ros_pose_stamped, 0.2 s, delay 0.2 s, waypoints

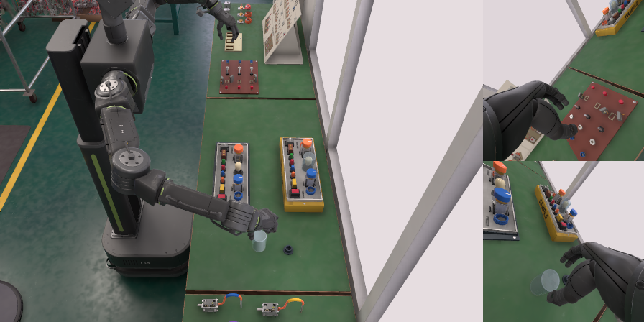R 511 -526 90, 0 1 -100, 77 63 0, 55, tips 12 5 105, 20 73 105, 5 73 105, -8 34 55, -19 34 49. L 393 358 191, 0 0 -100, -97 26 0, 36, tips 13 -15 105, 20 -64 106, 6 -64 105, -9 -34 55, -18 -33 50. Base. Camera 449 -1174 1090, 0 68 -74, 100 0 1
right_pose: {position: {x: 0.5112, y: -0.5256, z: 0.0902}, orientation: {x: -0.428, y: -0.904, z: -0.003, w: 0.001}}
right_gripper: {position: 0.0553}
right_thumb: {thumb_x: 0.0121, thumb_y: 0.0053, thumb_z: 0.1047}
right_index: {index_x: 0.0204, index_y: 0.0735, index_z: 0.1050}
right_middle: {middle_x: 0.0050, middle_y: 0.0729, middle_z: 0.1052}
right_ring: {ring_x: -0.0084, ring_y: 0.0343, ring_z: 0.0549}
right_little: {little_x: -0.0185, little_y: 0.0337, little_z: 0.0491}
left_pose: {position: {x: 0.3931, y: 0.3580, z: 0.1910}, orientation: {x: -0.609, y: 0.793, z: 0.000, w: 0.000}}
left_gripper: {position: 0.0364}
left_thumb: {thumb_x: 0.0129, thumb_y: -0.0148, thumb_z: 0.1046}
left_index: {index_x: 0.0197, index_y: -0.0639, index_z: 0.1057}
left_middle: {middle_x: 0.0057, middle_y: -0.0637, middle_z: 0.1049}
left_ring: {ring_x: -0.0086, ring_y: -0.0340, ring_z: 0.0552}
left_little: {little_x: -0.0180, little_y: -0.0330, little_z: 0.0500}
base: {forward: 0.0000, left: 0.0000, turn_left: 0.000}

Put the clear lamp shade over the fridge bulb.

right_pose: {position: {x: 0.5113, y: -0.5233, z: 0.0903}, orientation: {x: -0.424, y: -0.906, z: -0.003, w: 0.000}}
right_gripper: {position: 0.0551}
right_thumb: {thumb_x: 0.0122, thumb_y: 0.0051, thumb_z: 0.1047}
right_index: {index_x: 0.0204, index_y: 0.0737, index_z: 0.1050}
right_middle: {middle_x: 0.0050, middle_y: 0.0730, middle_z: 0.1052}
right_ring: {ring_x: -0.0084, ring_y: 0.0342, ring_z: 0.0548}
right_little: {little_x: -0.0184, little_y: 0.0337, little_z: 0.0491}
left_pose: {position: {x: 0.3930, y: 0.3587, z: 0.1908}, orientation: {x: -0.609, y: 0.794, z: 0.000, w: 0.000}}
left_gripper: {position: 0.0376}
left_thumb: {thumb_x: 0.0122, thumb_y: -0.0142, thumb_z: 0.1046}
left_ring: {ring_x: -0.0086, ring_y: -0.0343, ring_z: 0.0552}
left_little: {little_x: -0.0178, little_y: -0.0331, little_z: 0.0501}
base: {forward: 0.0000, left: -0.0001, turn_left: 0.000}
